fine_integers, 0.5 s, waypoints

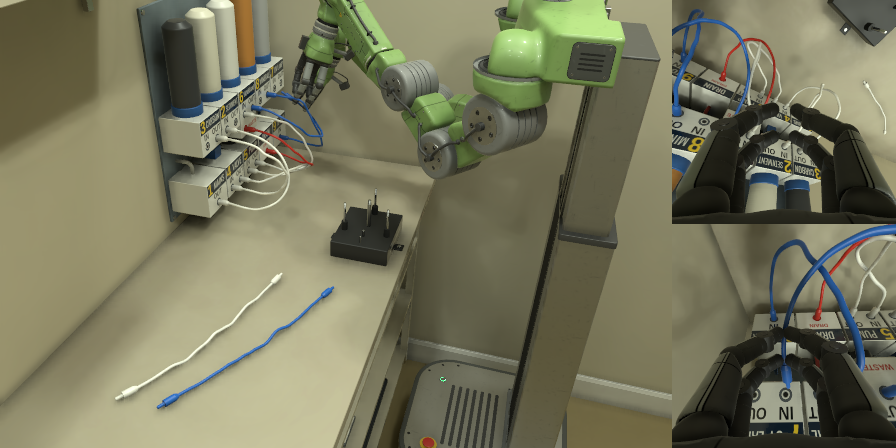R 664 -308 1032, 50 0 -86, 0 100 0, 0, tips 18 -7 148, 18 7 147, -18 8 148, -18 -8 147. L 580 -99 1146, 30 17 -94, -50 86 0, 11, tips 18 14 146, 18 -13 146, -18 -13 146, -18 14 147. Base. Camera 61 1280 1691, 25 -81 -54, -95 -30 1
66440,-30832,103228,-7,26152,-1,0,1836,-696,14764,1842,724,14733,-1842,820,14756,-1842,-835,14726,58047,-9895,114581,-7321,27033,1232,1129,1810,1396,14634,1842,-1333,14626,-1842,-1309,14613,-1842,1380,14656,0,0,0

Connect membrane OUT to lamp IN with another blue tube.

69289,-31188,103889,-13,26156,1,52,1828,3498,11432,1842,-4399,9718,-1842,-4449,9698,-1842,4321,9785,58104,-9893,114554,-7329,27031,1229,1155,1810,1396,14638,1842,-1325,14630,-1842,-1302,14617,-1842,1347,14627,10,-1,1
